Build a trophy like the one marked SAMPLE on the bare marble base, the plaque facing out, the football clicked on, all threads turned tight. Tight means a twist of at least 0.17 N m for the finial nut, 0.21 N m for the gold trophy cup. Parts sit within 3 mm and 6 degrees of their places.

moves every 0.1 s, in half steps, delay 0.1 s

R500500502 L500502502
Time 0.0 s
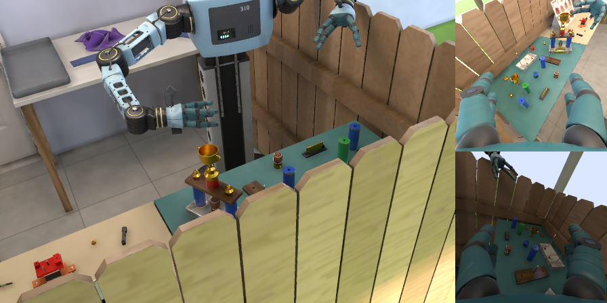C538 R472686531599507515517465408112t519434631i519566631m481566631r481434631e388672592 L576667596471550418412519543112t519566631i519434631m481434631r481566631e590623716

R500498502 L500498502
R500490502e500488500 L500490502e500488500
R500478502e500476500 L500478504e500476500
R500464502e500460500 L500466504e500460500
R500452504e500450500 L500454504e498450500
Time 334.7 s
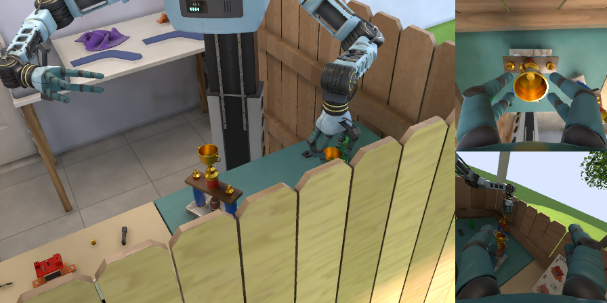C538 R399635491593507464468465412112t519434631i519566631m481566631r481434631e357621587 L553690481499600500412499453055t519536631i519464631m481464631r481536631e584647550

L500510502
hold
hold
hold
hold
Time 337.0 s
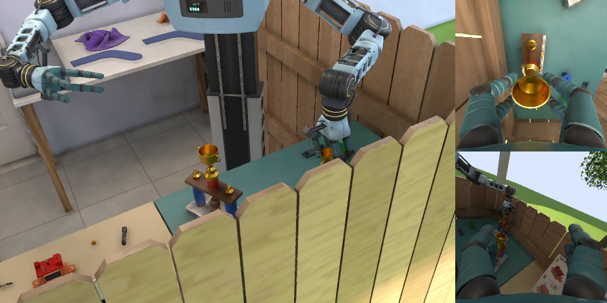C538 R399635491593507464468465412112t519434631i519566631m481566631r481434631e357621587 L553693481500600500463500593035t519525630i519474631m481473631r481526631e588640549

L500498502500642500500
L500498502498642500500
L500498500498642500500
L500498500500642500500
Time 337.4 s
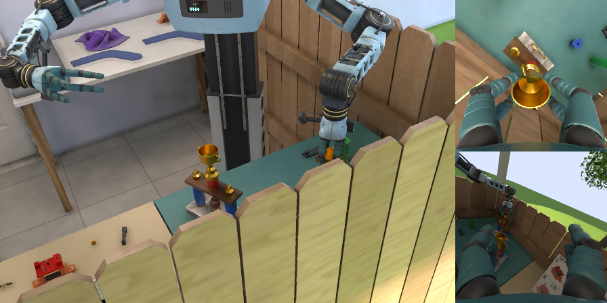C538 R399635491593507464468465412112t519434631i519566631m481566631r481434631e357621587 L553693481500600500542500591035t519525630i519474631m481473631r481526631e589637548

L500498500500644500500
L500498500500644500500
L500498500500642500500
L500498500500642500500
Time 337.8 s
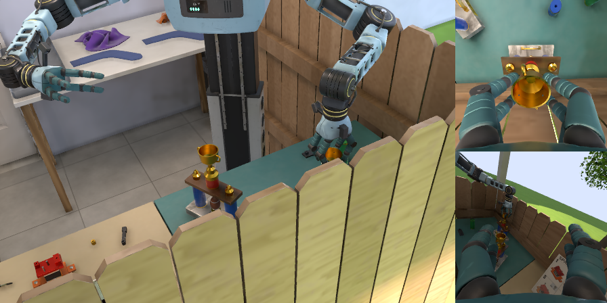C538 R399635491593507464468465412112t519434631i519566631m481566631r481434631e357621586 L553693481500600500595500532035t519525630i519474631m481473631r481526631e590635548

L500498500500642500500
L500498500498642500500
L500498500498642500500
L498498502500642500500
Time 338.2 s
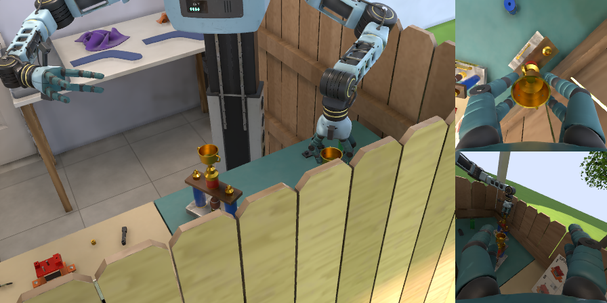C538 R399635491593507464468465412112t519434631i519566631m481566631r481434631e357621586 L553694481500600500589500454035t519525630i519474631m481473631r481526630e591633547

L498498502500644500500
L500498500500644500500
L500498500498642500500
L500498500498642500500
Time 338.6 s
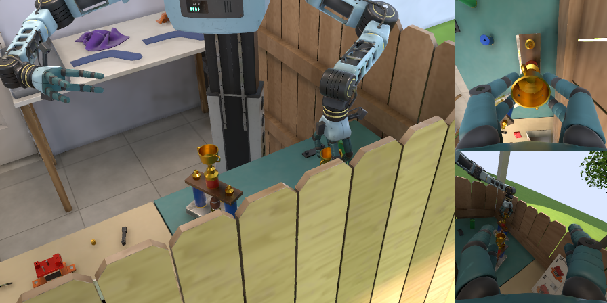C538 R399635491593507464468465412112t519434631i519566631m481566631r481434631e357621587 L553694481500600500528500404035t519525630i519474631m481473631r481526630e591632547

L500498502498618500500
L500498502500576500500
hold
hold
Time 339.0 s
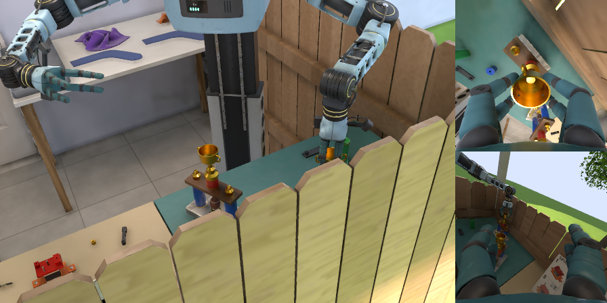C538 R399635491593507464468465412112t519434631i519566631m481566631r481434631e357621587 L553694481500600500468500405035t519525630i519474631m481473631r481526630e591631547

hold
Lt499487497i501523492m501523492r501478493
Lt499490497i501517494m501518494r501483495
Lt500497500i500506499m500506499r500494499
Lt500501500i500499500m500499500r500501500
L500500502t500503500i500497500m500497500r500503500
L500500502t500505500i500496500m500496500r500505500
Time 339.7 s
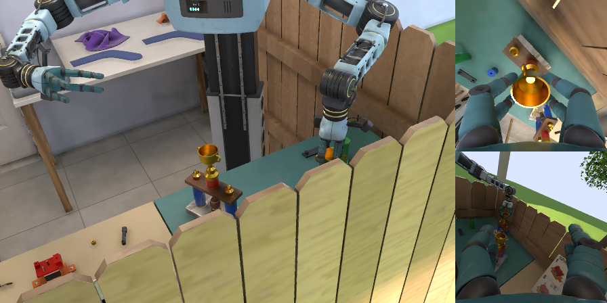C538 R399635491593507464468465412112t519434631i519566631m481566631r481434631e357621587 L553693480500600500466500406039t519527631i519471631m481471631r481528631e591631547

Lt500509500i500492500m500492500r500509500
Li500492500
Li500495500m500496500r500505500
Li500499500m500499500
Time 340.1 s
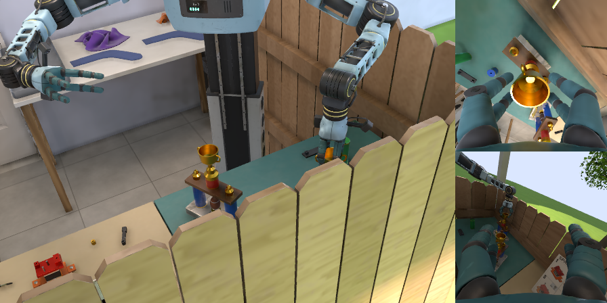C538 R399635491593507464468465412112t519434631i519566631m481566631r481434631e357621587 L553693480500600500466500406055t519535631i519464631m481464631r481535631e591631547

hold
L500498502500498500500
L500482504500484500500
L500466502500468500500
L500468502500446500500
L502484502500432500500
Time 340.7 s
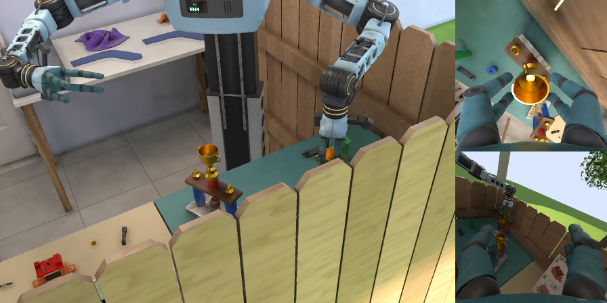C538 R399635491593507464468465412112t519434631i519566631m481566631r481434631e357621587 L553691481500600500473500404056t519536631i519464631m481464631r481536631e592630547

L502514504500432500500
L502534502500442500500
L500534502500462500500
hold
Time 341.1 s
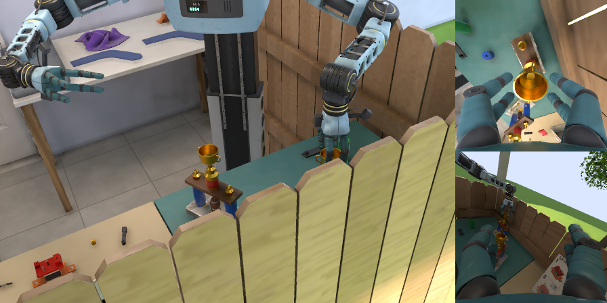C538 R399635491593507464468465412112t519434631i519566631m481566631r481434631e357621587 L553691481500600500509500400056t519536631i519464631m481464631r481536631e591631547

hold
hold
hold
hold
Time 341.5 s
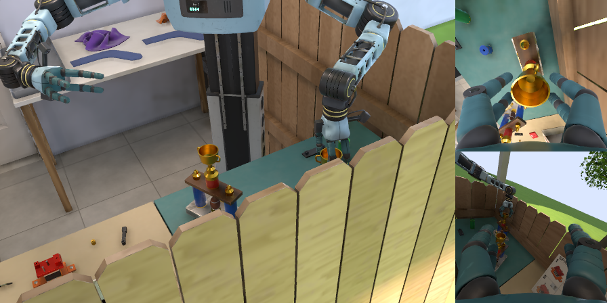C538 R399635491593507464468465412112t519434631i519566631m481566631r481434631e357621587 L553693481500600500517500401056t519536631i519464631m481464631r481536631e591632547

hold
Lt500488500i500512500m500512500r500488500
hold
Lt500492500i500508500m500508500r500492500
Lt500497499i500507498m500507498r500494499
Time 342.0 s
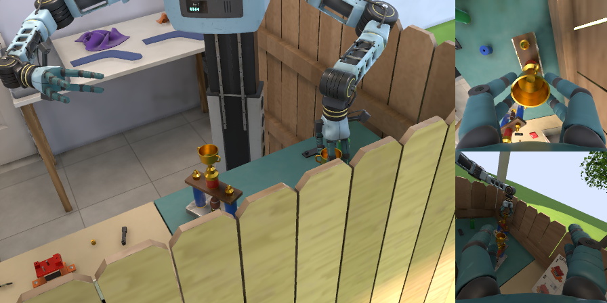C538 R399635491593507464468465412112t519434631i519566631m481566631r481434631e357621587 L553693481500600500517500401040t519527631i519471632m481471632r481528631e591632547

Lt500491497i500517495m500516495r500486496
Lt500485495i500525491m500524491r500477492
L502500502500516500500t499491498i500516496m500515496r500485496
L502500502500548500500
L502500502498576500500
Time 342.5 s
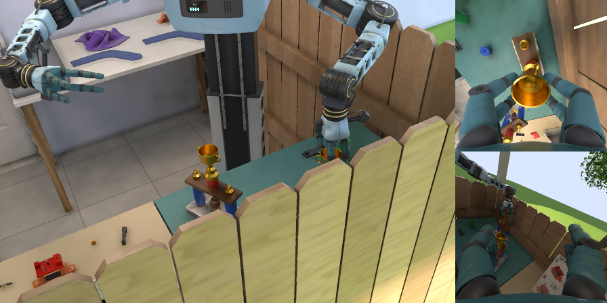C538 R399635491593507464468465412112t519434631i519566631m481566631r481434631e357621587 L553694481500600500513500401038t519526630i519472631m481473631r481526630e591632547

L500500502498594500500
L500500502498582500500t500490497i500519494m500517495r500484495
L500500500500554500500t500488496i500521493m500520494r500481494
Lt500486496i500523492m500522493r500479493
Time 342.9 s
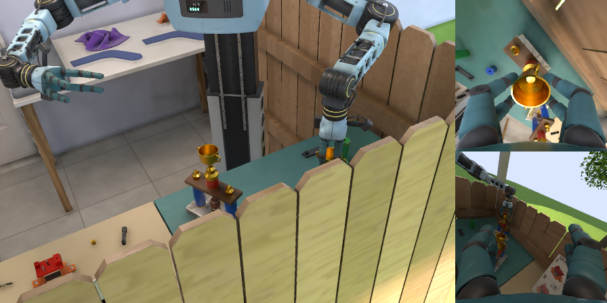C538 R399635491593507464468465412112t519434631i519566631m481566631r481434631e357621587 L553694481500600500467500406037t519526630i519473631m481473631r481526630e591631547

Lt500488497i500521493m500520494r500481494
Lt500487496i500523492m500522493r500479493
hold
Lt499490498i500518495m500517496r500484496
Lt500497500i500506499m500506499r500495499
Lt500501500i500499500m500499500r500501500
L502500502t500503500i500497500m500497500r500503500
Lt500505500i500496500m500496500r500505500
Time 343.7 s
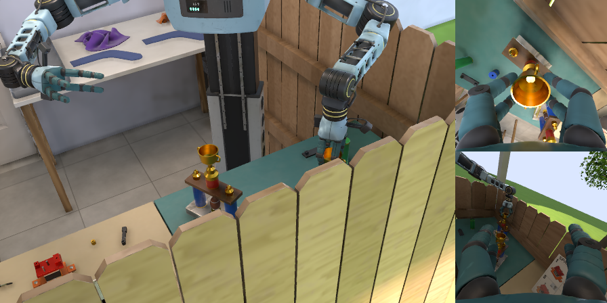C538 R399635491593507464468465412112t519434631i519566631m481566631r481434631e357621586 L553693481500600500460500408039t519527630i519471631m481472631r481527631e591631547

Lt499509500i500493500m500493500r500509500
Lt499507501m500492500
Li500496500m500495500r500505501
L500498502500496500500i500499500m500498500
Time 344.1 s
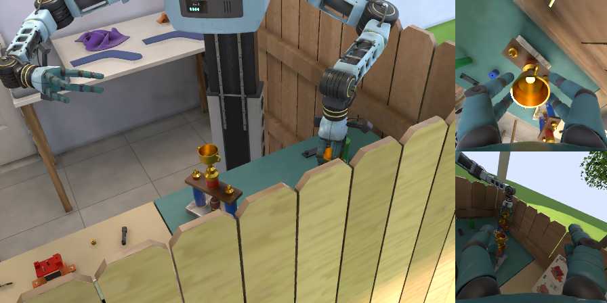C538 R399635491593507464468465412112t519434631i519566631m481566631r481434631e357621587 L553693480500600500460500408054t519535631i519465631m481465631r481534631e591631547

L500482502500484500500
L500466502500464500500m500501500e504484496
L500468502500430500500
L500480502500396500500
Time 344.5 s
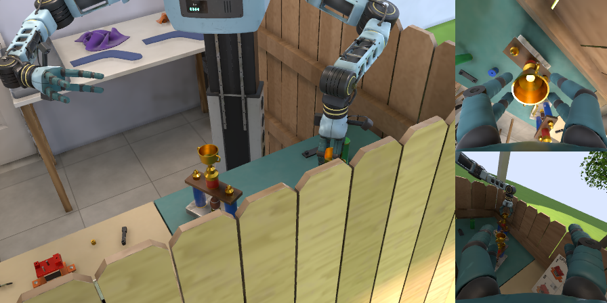C538 R399635491593507464468465412112t519434631i519566631m481566631r481434631e357621587 L553691480500600500468500405056t518536631i519464631m481463631r481537631e592630547

L500494502500374500500
L500500502500364500500
L502500502500360500500
L502502502500358500500
